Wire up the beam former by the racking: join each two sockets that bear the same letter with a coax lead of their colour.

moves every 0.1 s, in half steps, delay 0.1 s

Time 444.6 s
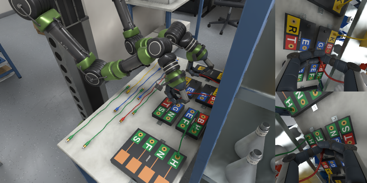C543 R532639381516598485449521583000t500495628i512503628m488513631e441630428 L565640423529595485586467461000t500507627i512500628m488488631e486635498

R574508504510514459500 L537508449456476505500
R574512504510512459500 L537516449456478505500
R574520504513512458500 L536522452456478507500t500493497i500505497m500515489
R572526503513510458500t500505498i500497498m500486490 L533528454455480509500t500494497i500504497
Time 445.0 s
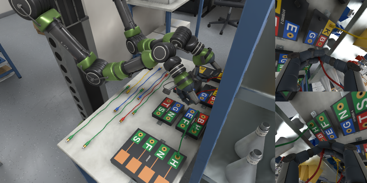C543 R545641381537592489461526588000t500494628i512503628m488513631e442629427 L571642414529590467591464482000t500507628i512500628m488488632e488634497

R566536504513510458500t500507496i500496497m500484488 L529538461455480509500
R560546504513508458500t500509495i500494496m500483487 L525548466455482509500t500496499i500503498m500514490
R547552502513508458500t500510493i500493495m500481485 L518552474455482509500t500495498i500503497m500515489
R535556500515506459500t500512492i500492494m500480484 L512552483455484511500t500496499i500503498m500514490
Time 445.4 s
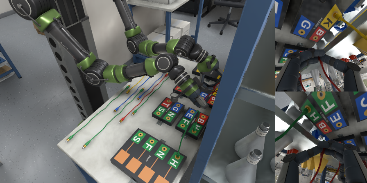C543 R557647382557582493472527592000t500495628i512501627m488513631e441630428 L577648407529581448594467501000t500506628i512500629m488488632e489634498

R521552500514506462500t500514491i500491494m500478483 L507546492457484512500
R508544500514504467500t500512493i500493495m500479484 L503540497463488512500
R499532502510504476500t500508496i500496497m500481486 L500526500472490508500
R498516501507502485500t500504499i500499499m500484488 L498516501
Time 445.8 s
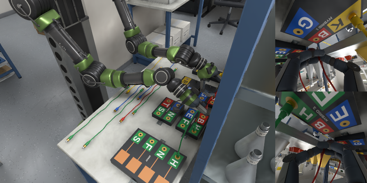C543 R561655382572569498480524595000t500495627i512500627m488513631e437633428 L578656405529568433596475516000t500507628i512500629m488488632e487636501

R498506501t500502501i500501500m500486490
hold
Rm500486489
hold
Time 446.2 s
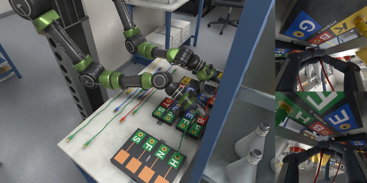C543 R561657382575566498482523596000t500494629i512502628m488513631e435634429 L578657405529566431596477519000t500507628i512500629m488488632e486636503

hold
hold
Lt500496499m500514489
hold
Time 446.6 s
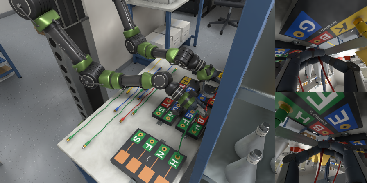C543 R561657382575566498482523596000t500494629i512502628m488513631e435634429 L578657405529566431596477519000t500507628i512500629m488488632e486637503

hold
hold
hold
hold
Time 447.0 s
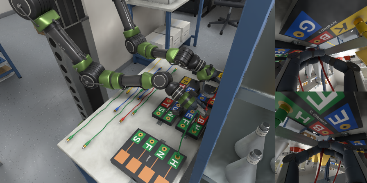C543 R561657382575566498482523596000t500494629i512502628m488513631e435634429 L578657405529566431596477519000t500507628i512500629m488488632e486637503

hold
Rt500506497i500497498m500486490
Rt500510492m500495501
Rt500512491i500494498m500497503
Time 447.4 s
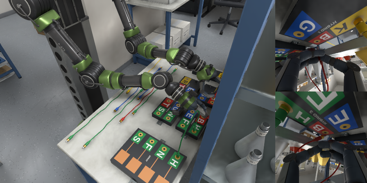C543 R561657382575566498482523596000t500494630i512502628m488503623e435634429 L578657405529566431596477519000t500507628i512500629m488488632e486636503

Rt500513489i500493496m500495501
Rt500514489i500491495m500493498 Lt500497499m500515488
Rt500515487i500489494m500491496
hold
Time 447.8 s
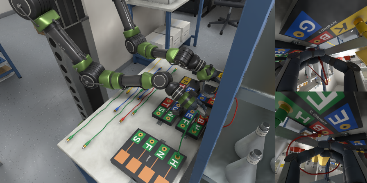C543 R561657382575566498482523596000t500498627i512501627m488502626e435634429 L578657405529566431596477519000t500507628i512500629m488488632e486636503

Rt500511491i500492496m500494498
Rt500505495i500497499m500499500
Rt500502498i500499501m500501502
Rt500501498i500501501m500503502
Rt500499499i500502502m500504503
Rt500498500i500503502m500505503
hold
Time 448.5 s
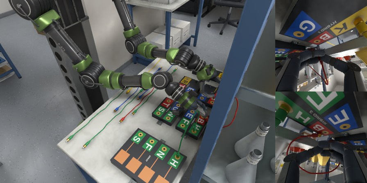C543 R561657382575566498482523596000t500496628i512502629m488504628e435634429 L578657405529566431596477519000t500507628i512500629m488488631e486636503

Rm500502502 L498492501
L498484501
L498482499
Rm500499500 L500488500
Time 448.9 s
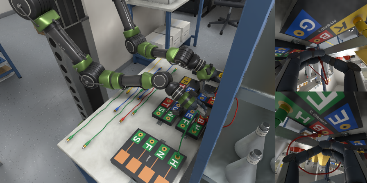C543 R561657382575566498482523596000t500495628i512504630m488507630e435634429 L578656405529566431596477519000t500507628i512500629m488488631e486636503

Rt500502499i500499500m500498499
Rt500510493i500493496m500492495
Rt500514488i500489493m500488492 L498496501
R489488501496500507500t500508492i500494495m500493495 L498482501507500498500
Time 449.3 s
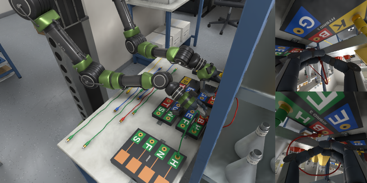C543 R561657382575566498482523596000t500497626i512503629m488504629e435634429 L578655405529566431596477519000t500507628i512500629m488488631e487636502

R477474501493498517500t500494499i500506500m500505500 L496464499518502497500
R459460498487496528500t500482504i500517503m500514503 L494438498531504495500
R445452496485494535500t500481504i500518503m500515503 L490420497540506493500
R430448489483492541500t500486504i500513503 L484404497546506493500
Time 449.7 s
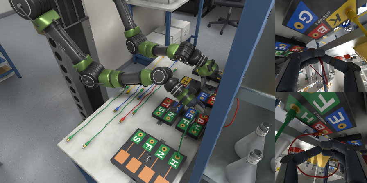C543 R557653382569573496479525594005t500489626i512511629m488510629e435634429 L578649405530572438595474515000t500507628i512500629m488488631e488635500

R419448484485492543500 L478394495549506492500
R410450479484492545500t500499501i500501500 L470388495549506492500t500495499i500503497m500515488
R406456478486490546500 L462388495549506492500
R403462474486490546500 L456390495549506492500t500496499
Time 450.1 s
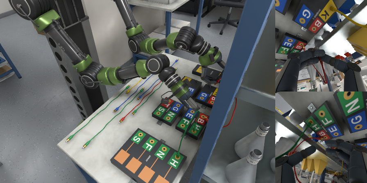C543 R544645379549587491468528591022t500479629i512519631m488518631e435634428 L575633404532585458594467503000t500507628i512500629m488488631e492629490

R402468472486488546500 L450394493549506492500
R402472470486488546500i500499500 L444398493549506492500
R403474468488486545500t500501500m500499500 L437402493549506492500t500494498i500504497m500516487
R404478466488484545500 L431404493547504491500t500496500i500502498m500515489
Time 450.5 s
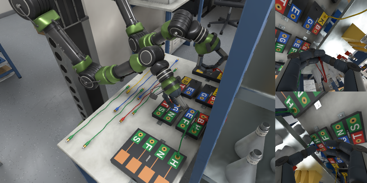C543 R528640374527595486455525586022t500480629i512519631m488519631e435633426 L567616404535592482592463490000t500507628i512500628m488488631e494621478

R402482466488484545500 L426408494547504491500
R402486466488482545500 L420414494549504492500t500496499
R402488466488482545500 L416418495548506494500
R402490466489480543500 L414422494548506494500
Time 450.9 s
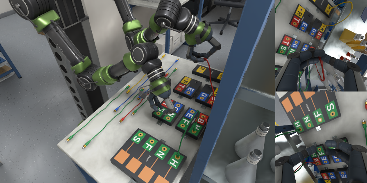C543 R511638368504598481442517580020t500481629i512518631m488518631e434633424 L555601403539592506590463478000t500508629i512500628m488488631e490612466

R402492464489478543500 L411426496548506494500
R402494464490476541500 L408430495549506492500
R402496464490476541500 L405434496549506492500
R402498466490476541500 L403440497549506492500
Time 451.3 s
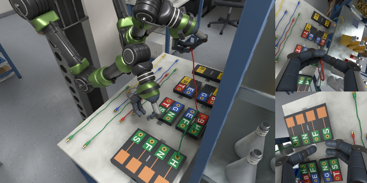C543 R494637361484595474429507570020t500481629i512518631m488518631e430635423 L540589402543585529588468465000t500508629i512500628m488488631e483603457

R402500464490476541500 L400444499549506492500
R404502464488474540500 L398448500547506491500
R402504464488474538500 L398450500547506491500
R402506466488472538500 L395454501547504491500
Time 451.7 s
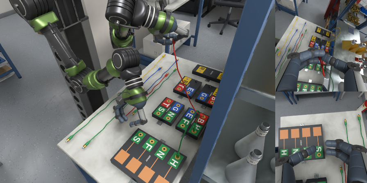C543 R478637354467588465420494560020t500481629i512518631m488518631e425637423 L524580402548572549585475454000t500507629i512500628m488488631e473597450

R402508464486472538500 L394456503549504492500
R406512465486472538500 L396462506549504492500
R410516466486470538500 L398466506549506492500
R421516472487470536500 L409474510547506491500
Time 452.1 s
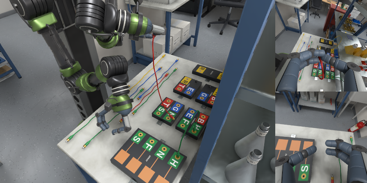C543 R462638348456576453414480547020t500481629i512518631m488518631e416640426 L507572402553554566583485446000t500507629i512500628m488488631e462593447

R432518477485470535500 L421482511547506491500
R449518482486474531500 L439488515544504493500
R464520489487478528500 L453494517537504495500
R480516496492484519500 L477508520525506499500
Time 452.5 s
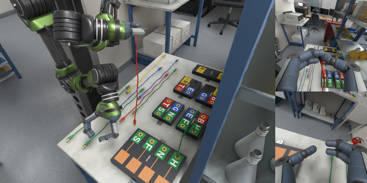C543 R451641343451563440413466535020t500481629i512518631m488518631e407643431 L494569403557532575580496440000t500507629i512500628m488488631e454593447

R492508500 L499526525513508506500
L519546535505512512500
R499498502 L532562545502514515500
L544578560500518519500
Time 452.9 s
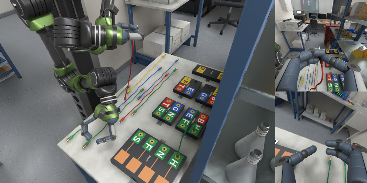C543 R449643342451559436413462531020t500481629i512518631m488518631e404644434 L494573407560528575577504436000t500507629i512500628m488488631e453599451

L554590569500520519500
L562598578500520519500
L566602579500520519500
L567602581502518520500
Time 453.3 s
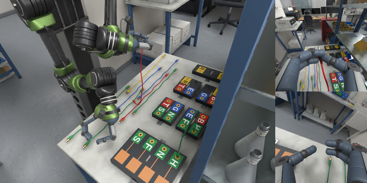C543 R449643342451559436413462531020t500481629i512518631m488518631e404644434 L503588418565534568569512428000t500507629i512500628m488488631e456614462

R501498504 L568602579502520520500
R516502522501500498500 L567602581502520520500
R535508544503500497500 L568602579500520519500
R551514564504500495500 L566602579500520519500
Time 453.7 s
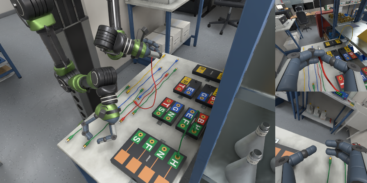C543 R450643343451559436413462531020t500481629i512518631m488518631e404644434 L514606430568541561558520421000t500507629i512500628m488488631e462629478

R559516575506500495500 L566604579500520521500
R560516577506500495500 L564606576500520521500
R561516575507500496500 L563608576500518521500
R561516575508500494500 L559610573500518519500
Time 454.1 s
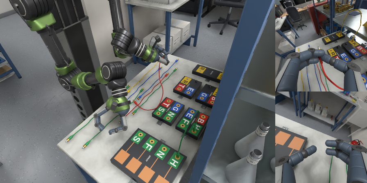C543 R460646355453562438412463530020t500481629i512518631m488518631e405644436 L525623443569549553546526415000t500507629i512500628m488488631e465638497

R561516575508500494500 L556612570500520519500
R561516575508500494500 L551612566500520519500
R559516573506500494500 L546612560500520519500
R544512555 L539602552500520519500t500495498i500503497m500515488
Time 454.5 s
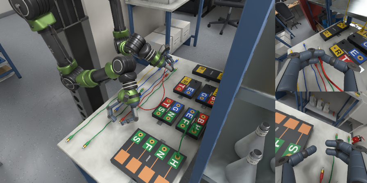C543 R470649367455566440411465528020t500481629i512518631m488518631e408643437 L535642454569556546533531411000t500507629i512500628m488488631e465643515

R525506533 L531590543500520519500t500494497i500504497m500515487
R509502513502500499500 L524570532501518517500m500516487
L516554522502516515500t500496499i500503498m500514489
L509532513501510511500
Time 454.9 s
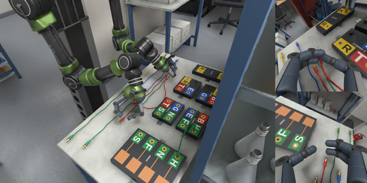C543 R475650373456568441410466528020t500481629i512518631m488518631e410643437 L540657460567563539520535408000t500507629i512500628m488489631e462645526

L502516507500506506500
hold
hold
hold
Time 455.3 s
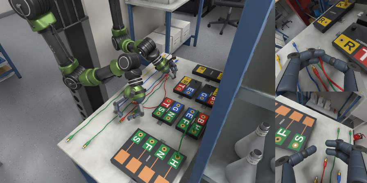C543 R475650373456568442410465527020t500481629i512518631m488518631e410643437 L541660461566566537515536408000t500508629i512500628m488489631e461645529

L507492504500498500500
R499498502 L515484507500494500500
R505498510501502498500 L528474511500490500500
R513496521503502497500 L535466515500488500500
R524496537506502495500 L548456521500486500500
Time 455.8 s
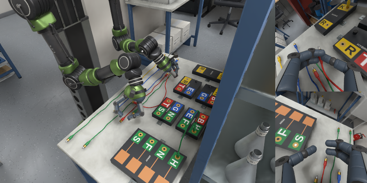C543 R475650373456568442410466528020t500481629i512518631m488518631e410643437 L544658462565566539518536408000t500508629i512500628m488489631e462645527

R535496550508502494500 L558446524500486500500
R547498565509504492500 L565438526501486498500
R556498576511504491500 L569434527501488498500
R563502586511504491500 L573432529501488498500
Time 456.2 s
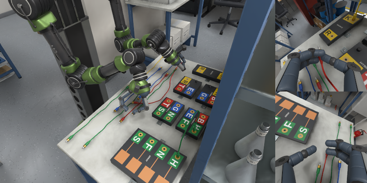C543 R481650382457572446410468528020t500481629i512518631m488518631e413642437 L554649466562566544526536410000t500508629i512500628m488489631e467644521

R567504594511504491500 L572432531500486500500
R569510596511504493500 L570434530500486500500
R569512596509504490500 L567436527500486500500
R565516593509504490500 L560444523500488500500
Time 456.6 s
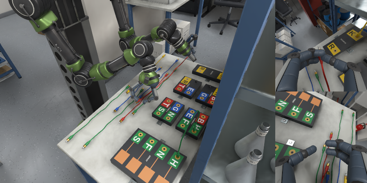C543 R493651397460577451409470528020t500481629i512518631m488518631e421641439 L566639471558566548532536412000t500508629i512500629m488489631e476642514

R562518590509504490500 L550452520501488498500
R556518578511504491500 L537462516501488498500
R546516567511502491500 L526470512501490498500
R535512550511502493500 L515480507
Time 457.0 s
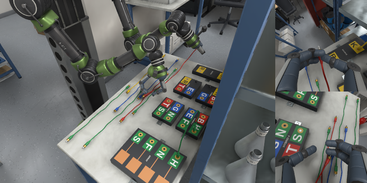C543 R503655411463582456408473529020t500481629i512518631m488518631e427638442 L574631474555565552539536415000t500508629i512500628m488489631e484639508

R524510537508502494500
R514506523
L498498501
hold
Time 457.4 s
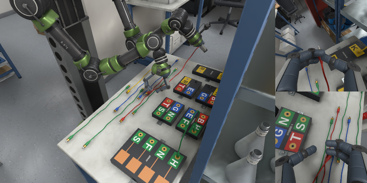C543 R508656418464584460408475529020t500481629i512518631m488518631e431637444 L576630475554565553540536416000t500508629i512500629m488489631e487638507

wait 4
R497500497 L496498499
hold
hold
hold
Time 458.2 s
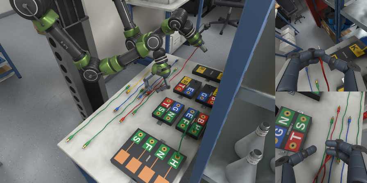C543 R508657418465585460408475528020t500481629i512518631m488518631e431637444 L576630475554565553540536416000t500508629i512500628m488489631e486638507

hold
R484490485498500501500
R471480466494498505500
R451474441491498508500
R440470423489498509500 L496496499
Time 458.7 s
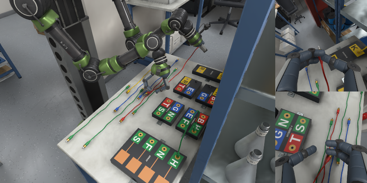C543 R506656415464584459408474529020t500481629i512518631m488518631e430637443 L576630475554565553540536416000t500508629i512500628m488489631e486638507

R426470406486498510500 L492482493499498498500
R419472396484496512500 L487466488500496494500
R415474390484496512500 L479444479499492489500
R411476387486496512500 L473426473500492485500
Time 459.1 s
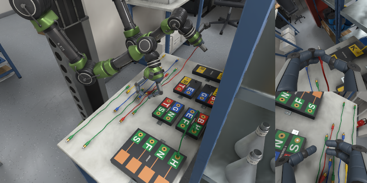C543 R495651401460579453409471529020t500481629i512518631m488518631e424640440 L575628474554565554541535416000t500508629i512500629m488489631e487637506

R412478385486496512500 L461408463501490484500
R412480385486496512500 L451396456503490484500
R412480385484496512500 L441392448503490484500
R413482388484498512500 L433392446501490484500
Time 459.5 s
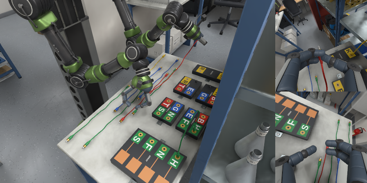C543 R481647382456572446410468529020t500481629i512518631m488518631e416642437 L570614469557560557548532418000t500508629i512500629m488489631e488634499

R420484398484498512500 L428396442501490484500
R429488411486496512500 L424402441501490484500
R443490428486496510500 L421408438501490484500
R456492445489496509500 L417414437501490484500
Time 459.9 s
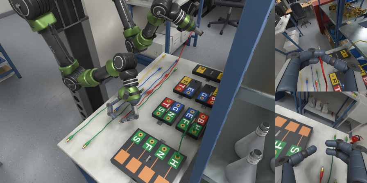C543 R468644364453564440412464531020t500481629i512518631m488518631e410643435 L559597459559554560555527421000t500508629i512500628m488489631e487629486

R473494466492498506500 L412418433501490484500
R486496485 L408424432503490484500
L407430429503490484500
L405436427501490484500
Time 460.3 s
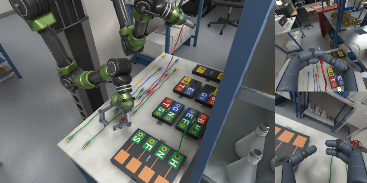C543 R462643356451559436413462531020t500481629i512518631m488518631e407643435 L545583448560548564562522425000t500508629i512500628m488489631e482622473

L404442424501490484500
L403448422501490484500
L402456418501490484500
L402462416501490484500
